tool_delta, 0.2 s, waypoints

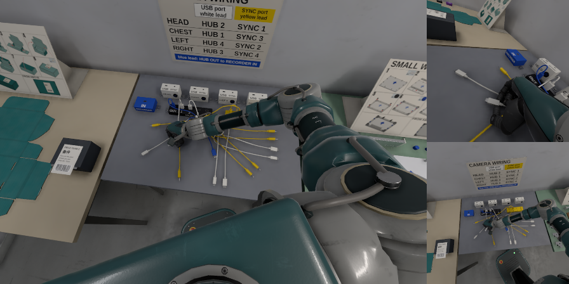R -174 744 338, -24 95 -20, -65 -1 76, 3, tips 18 33 107, 19 59 108, 7 43 74, -10 40 66, -21 39 60. Base. Head -18 65. Camera 741, 0 91 41, 100 0 0

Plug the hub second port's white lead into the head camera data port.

R500500500501500500498t501507496i501492496m500500496r500500496l501500497 B500500500
